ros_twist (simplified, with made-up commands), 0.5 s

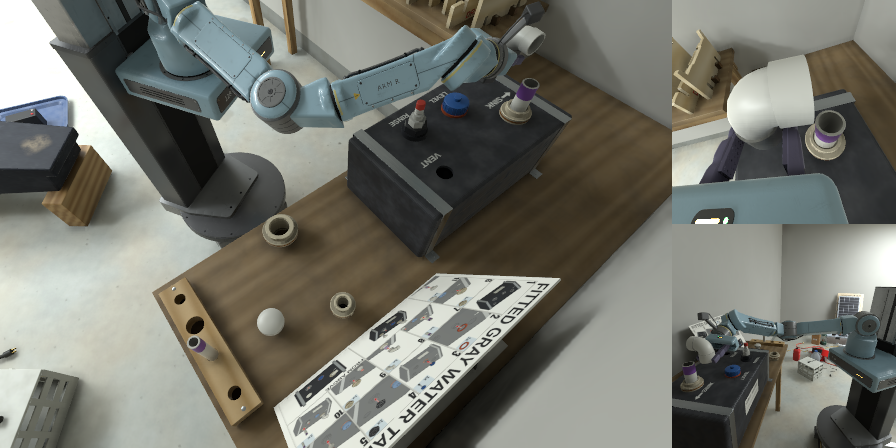R 819 91 282, 54 77 -35, 82 -57 0, 42. Camera 732 -649 729, -20 47 -86, 93 37 -1

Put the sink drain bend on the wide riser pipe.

twist: {linear: {x: 0.082, y: -0.047, z: -0.013}, angular: {x: -0.01, y: -0.02, z: 0.00}}
gripper: {position: 0.033}
